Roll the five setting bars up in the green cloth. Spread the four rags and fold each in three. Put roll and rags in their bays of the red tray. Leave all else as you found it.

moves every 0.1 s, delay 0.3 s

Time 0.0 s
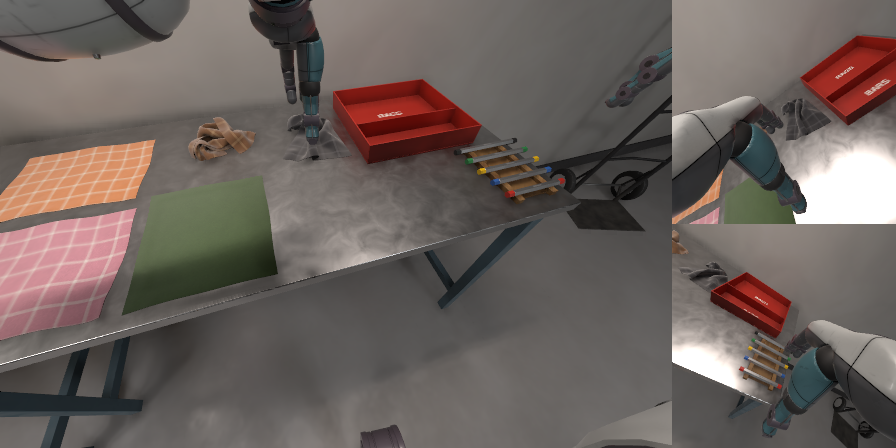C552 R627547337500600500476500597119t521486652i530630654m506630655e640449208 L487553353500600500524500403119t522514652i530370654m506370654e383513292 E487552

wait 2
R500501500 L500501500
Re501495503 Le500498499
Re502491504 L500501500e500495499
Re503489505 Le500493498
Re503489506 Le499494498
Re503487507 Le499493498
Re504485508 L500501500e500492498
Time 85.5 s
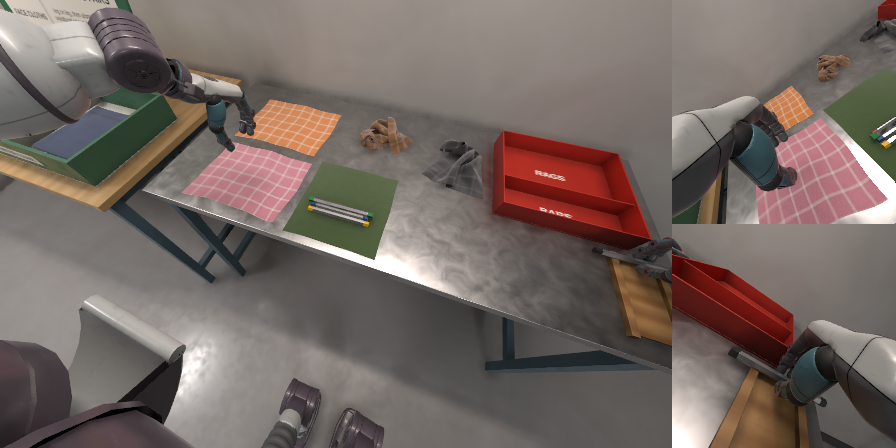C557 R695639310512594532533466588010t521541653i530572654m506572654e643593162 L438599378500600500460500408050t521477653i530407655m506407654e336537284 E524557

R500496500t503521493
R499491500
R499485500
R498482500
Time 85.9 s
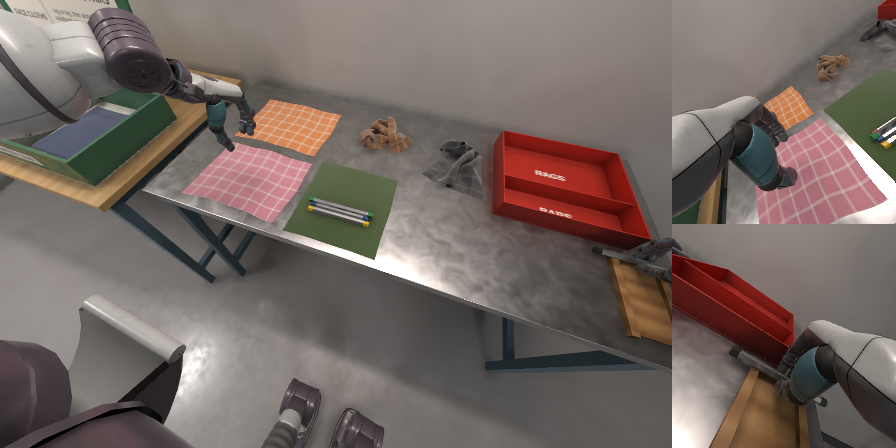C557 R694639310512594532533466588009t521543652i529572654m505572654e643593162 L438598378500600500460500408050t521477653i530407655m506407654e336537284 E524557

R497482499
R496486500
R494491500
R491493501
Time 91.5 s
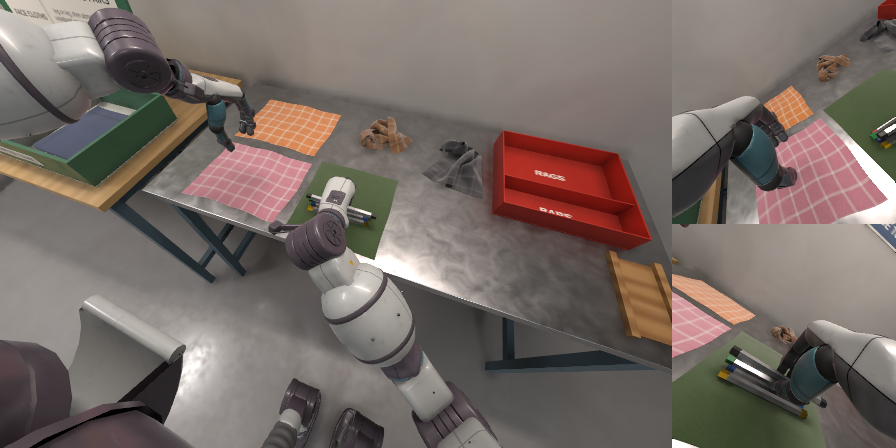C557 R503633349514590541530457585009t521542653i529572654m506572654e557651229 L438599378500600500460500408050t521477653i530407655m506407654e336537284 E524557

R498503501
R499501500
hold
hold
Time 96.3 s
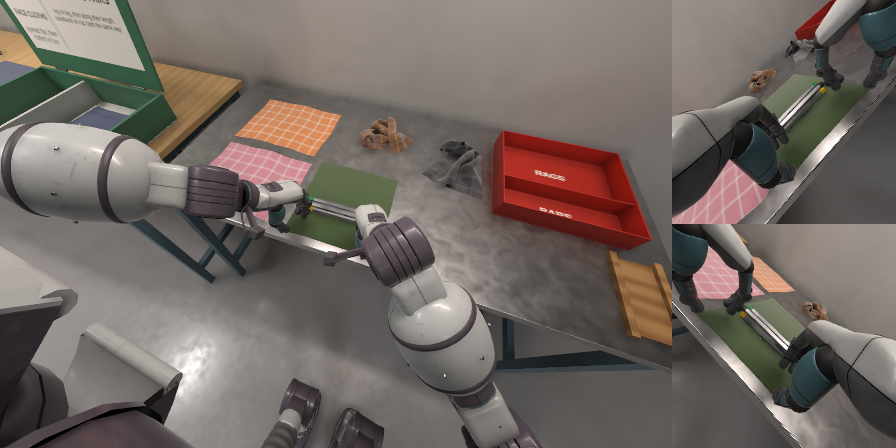C557 R517634321500600507500493600037t521529653i529587654m506587654e578648219 L472634338505600505436507423038t521471653i530413654m506413654e344543300 E524557

R500503500 L500503500
R500506500 L500506500
R500509501 L500510500
R500511501 L500511501
R501512501 L500512501
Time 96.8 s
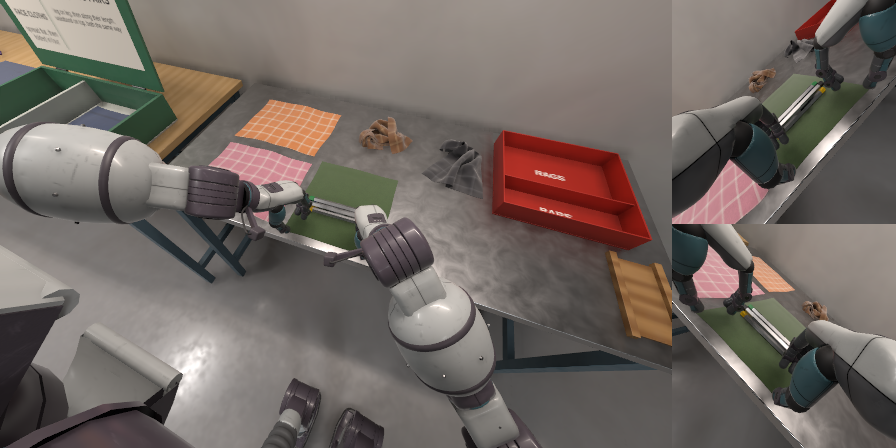C557 R517635321500600507500493600037t521529653i529587654m506587654e578648219 L472635338505600505436507423038t521471653i530413654m506413654e344543301 E524557

R501512501 L501512501
R500510500 L501510500
R500508500 L500507500
hold
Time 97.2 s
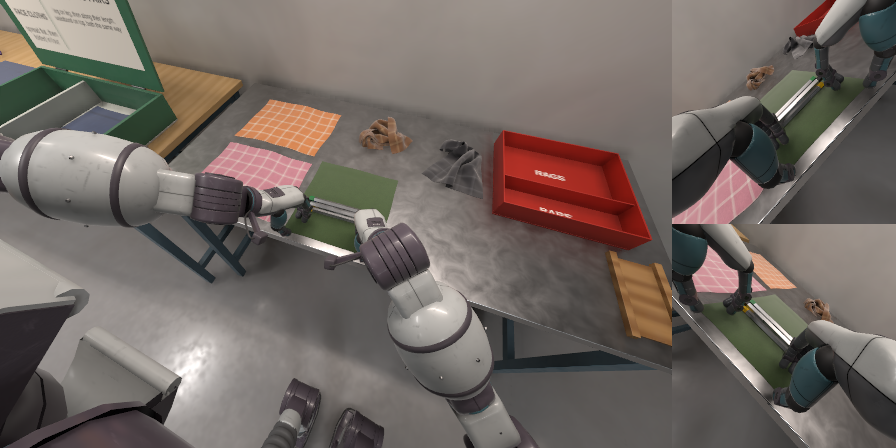C557 R517640322500600507500493600037t521529653i529587654m506587654e579649216 L472640338505600505436507423038t521471653i530413654m506413654e345544302 E524557

hold
Lt500502501
hold
Rt500501501i500499500m500498500 L500503501t500501501i500501500m500501500
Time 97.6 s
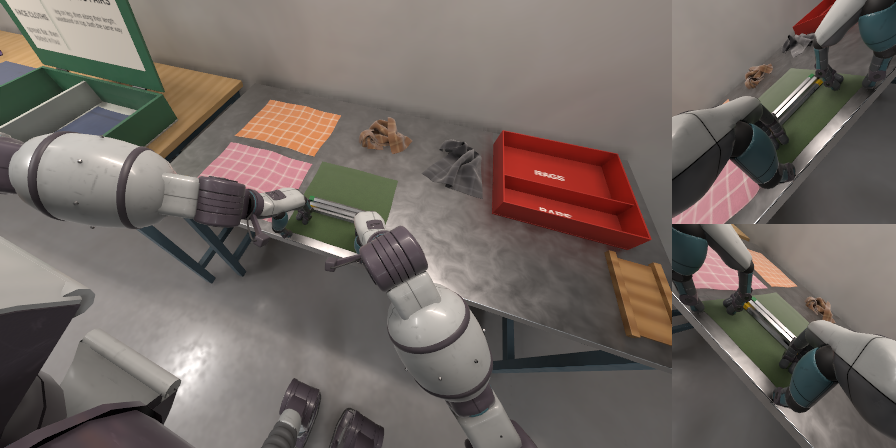C557 R518642322500600507500493600037t521530653i529587654m506587654e579649215 L472642339505600505436507423037t521470652i530413654m506413654e346545304 E524557

R500503501501500500500t501502500m500499500 Lt500499500m500501500
R500503502t501508499i500495499m500497499 L501504502501500499500t501493499i500505500m500502500
R500504503502500500500t502518496i500489498m500495499 L501504503t502483496i500511498m500506499
R501504504t502520495i500488497m500494498 L501504503502499499500t502478495i500513497m500507498
R501503504t502523493i500486496m500492498 L502503503t503474492i500516495m500509497
R500500503502500500500t501516495i500489497m500493498 L502501502502500499500t501483495m500507498
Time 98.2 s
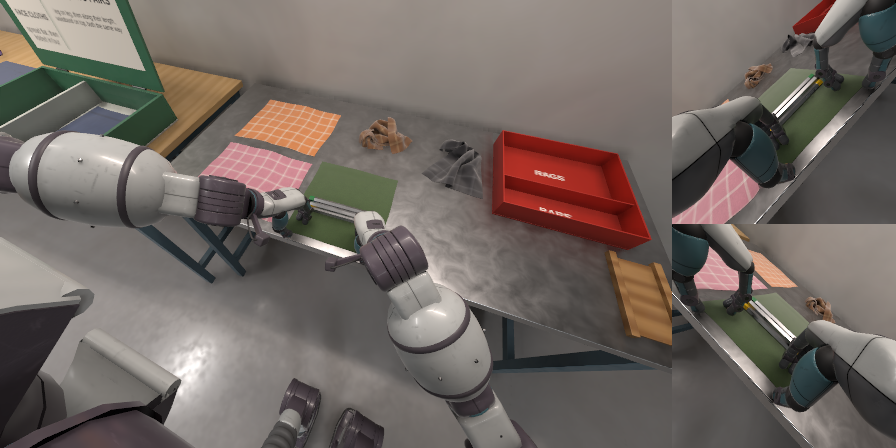C557 R517642322500600507500493600034t521531653i529585654m506585654e579649215 L472642339505600505436507424036t521470653i530414654m506414654e346545304 E524557

R500499502t501512497i500491498m500493499 L502499502t501486495i500511497m500508499
R500500501t498482506i500510504m500504502 L501499501501500499500t501491497m500506499
R500500502501500500500t498484506i500507504m500502503 L501499502501500499500t501490496i500510497m500506499
R500500503t499490504i500505502m500503502 L501500502501500499500t502490497m500504500
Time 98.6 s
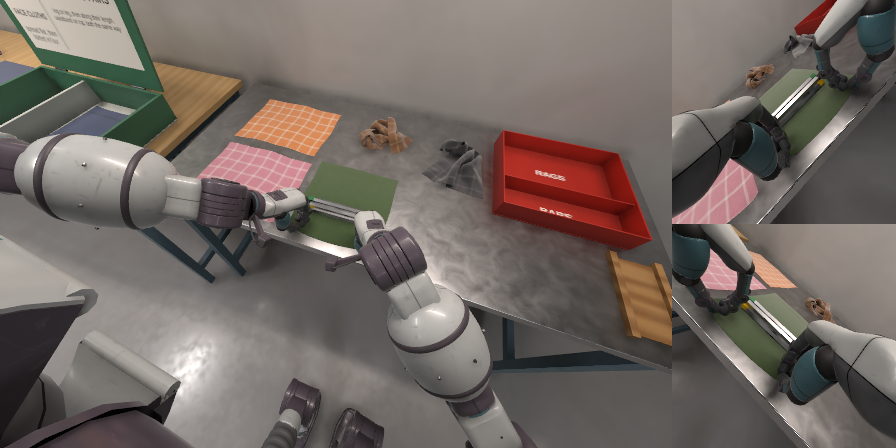C557 R517642323500600509500491600000t523555647i529570651m506577652e579649213 L473642339506600507436509423000t524444646i530430650m506424651e347546304 E524557

R500501503501500500500t501506499i500495498m500497499 L502500502501500499500t502491497i499510497m500503500
R500502502t501515496i500489496m500494498 L502500502t502489497i499512497m500504500
R500502502502500500500t502523492i500485495m500492497 L502500502501500499500
R500500503t502518493m500493498 L501500502t502487495i500514495m501505499
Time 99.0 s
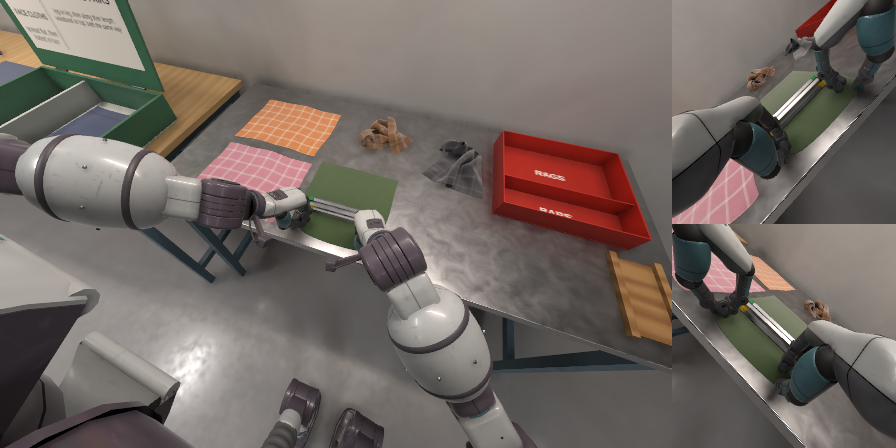C557 R518642324499599510500490599013t522544652i529577655m506578654e579649214 L474642340507599508436511423000t523443647i530430651m506430651e347546304 E524557

Rt502515494i500490497m500495499 L501500502t502486494i499515494m501505498
R500499502501500500500t503517492i500487495m500495499 L501500502501500499500t502485493i499516494m501506498
Rt503517492i499485495 Lt503483493i499516494
R500500501501500500500t503518492i499485494m500496499 Lt503482492i500517493
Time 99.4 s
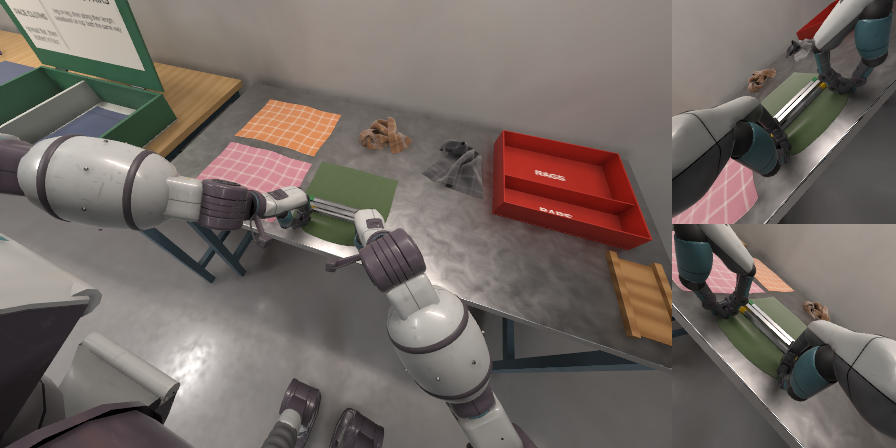C557 R517642325499599512500488599000t522556649i530569652m506571652e580649213 L474642341508599509437512424000t522443648i530431653m506432652e347546304 E524557

Ri499484494 Lm500507497
Rt503519492m500497499 Lt503481492i499518493
Ri499483494m500497499
Rt503519491m501496499 Lt503481491
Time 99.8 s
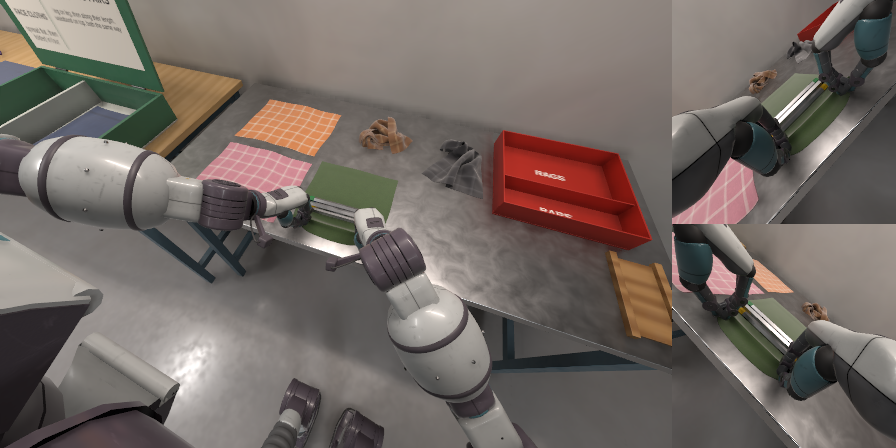C557 R518642326500599513500487599000t522557649i530569653m506567651e580649213 L475642341509599510437513424000t522443649i530431653m506432652e347546304 E524557

Rt504520491 Lt503480491i499519492m500508497
Ri500482492
Rm500496498
R500498500t504521490 L501497501t504479490m501508496
R501494501i500482492 L501494502i500520491
R501491502m500496498e503498508 L501491502
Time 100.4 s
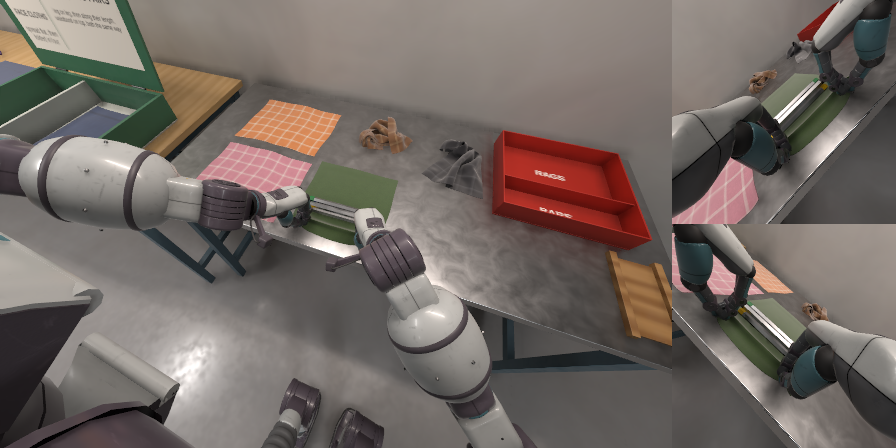C557 R517642326500599514500486599000t521557650i529569654m507565652e580649213 L475642341509599510437513424000t522443649i529432654m505433653e347546304 E524557

R501490503 L501490502
R501489502t500493503i501500501m500502503 L501489502
R501489502t500495503i501499501m500501503 L500489502
R501491502i501498501m500500502 L500491502
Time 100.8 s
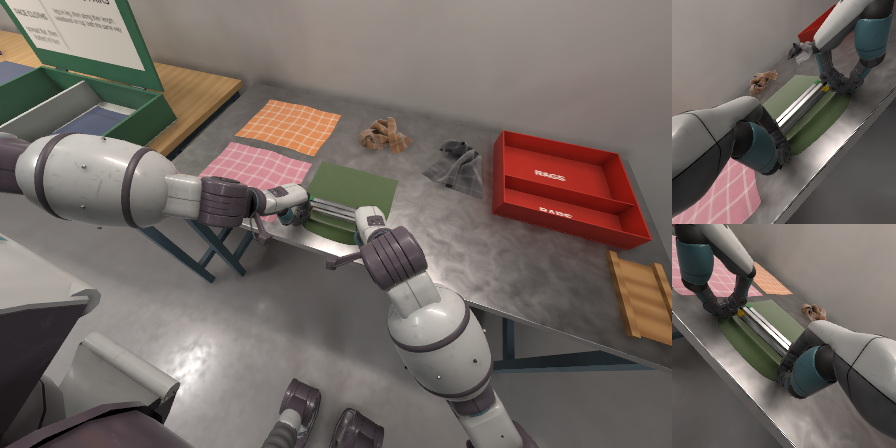C557 R518640326499599514500486599000t521557650i529569653m506565651e580649215 L475640342509599510437513424000t521443650i527431654m505434653e347546304 E524557

R501493502t501500501i501496500m500496500 L501493502
Rt501502500i500497499m500499500
Rt502515495i500489496m500495498
Rt502511496i499492497m500497498
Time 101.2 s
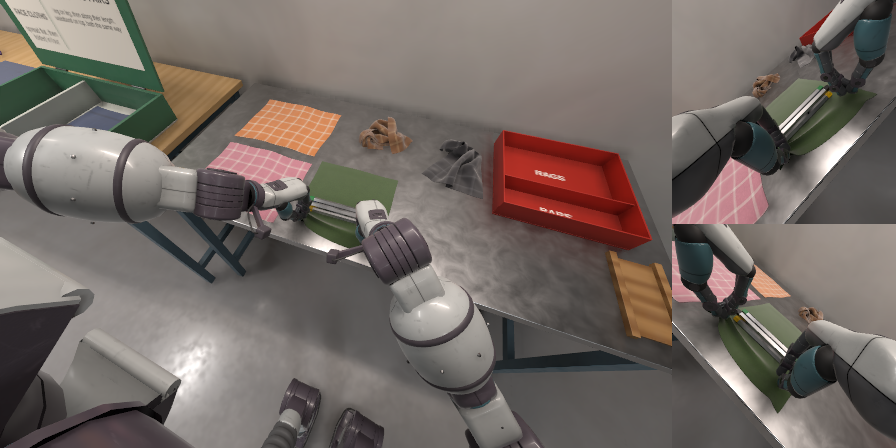C557 R518636327500599514500486599000t521552652i529569655m506566654e580648218 L475636343509599510437513424000t521443650i526431654m505434653e346545303 E524557

Rt501502499i500497499m500499499
Rt501500500i500498499m500501500
R500500500499500500500t501496501i500503500m500505501
Rt500486501i500512501m500509501
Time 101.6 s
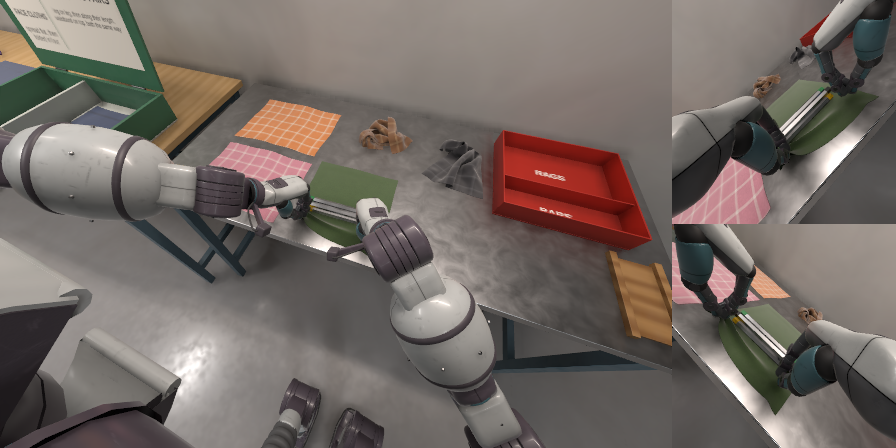C557 R518635327500599514500486599000t521553652i530567654m506563654e580648219 L476635343509599510437513424000t521443650i526431654m505434653e346544303 E524557

R500500501498501500500t501483501i500514501m500518501
R499501501497501500500t500483500i500514500m500515500
R499501501497501500500m500511500
R500501501497501500500
R500501501497501500500m500502500
